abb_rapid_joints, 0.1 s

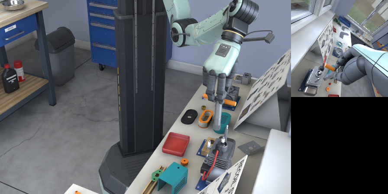R joints -9 33 94 -35 -106 50, 707 -7 327, 1 0 -100, 54 -84 0, 11, tips 20 40 149, 31 69 150, 8 71 150, -13 52 68. Torso joints 789. Camera 1486 -505 887, -80 27 -53, 31 95 0
MoveAbsJ [-8.9,32.8,94.1,-34.9,-106.3,50.0], vmax, fine, tool0;
g_MoveTo 10.8;
Set_thumb [20.1,40.1,148.7];
Set_index [31.3,68.7,149.6];
Set_middle [8.4,71.4,150.3];
Set_ring [-13.3,51.6,67.6];
Set_torso [788.6];

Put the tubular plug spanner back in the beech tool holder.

MoveAbsJ [-9.2,25.1,104.8,-31.9,-105.0,41.9], vmax, fine, tool0;
g_MoveTo 0.0;
Set_thumb [21.8,58.4,142.8];
Set_index [29.7,61.0,147.0];
Set_middle [7.7,60.4,145.2];
Set_ring [-13.3,51.1,67.5];
